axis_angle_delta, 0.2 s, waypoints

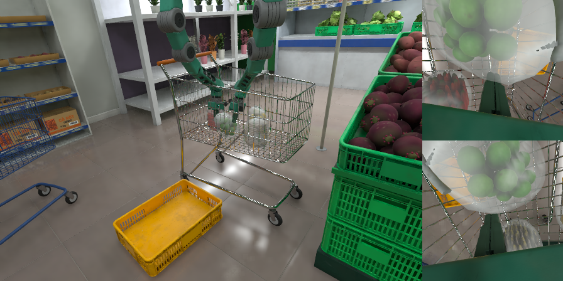R 225 57 628, -23 17 -96, 96 -15 -25, 0. L 243 204 606, -27 -7 -96, -91 34 23, 0. Base. Camera -1009 -610 1220, 73 51 -45, 54 -84 -7

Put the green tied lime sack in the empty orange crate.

right position: 2.2 0.2 0.5; rotation: 0.15 -0.99 0.00 2.7
left position: 1.7 -0.7 0.5; rotation: 0.09 -0.98 0.16 3.2
base: 0.0 0.0 0.0
